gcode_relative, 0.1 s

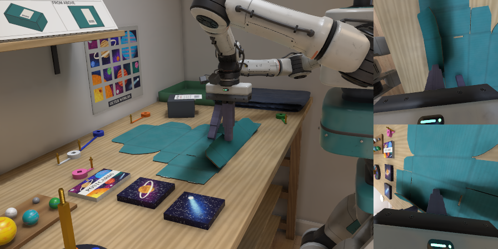R 482 -49 816, 4 60 -80, 1 -80 -60, 0. L 400 16 846, 0 -1 -100, 100 0 0, 0. Base. Camera 65 983 1216, 42 -85 -31, -90 -43 -4

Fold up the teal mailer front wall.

T1 G91 G1 X0.0 Y0.0 Z0.0 A0.0 B0.0 C0.0 S0.5
T2 G91 G1 X0.0 Y0.0 Z0.0 A0.0 B0.0 C0.0 S0.5
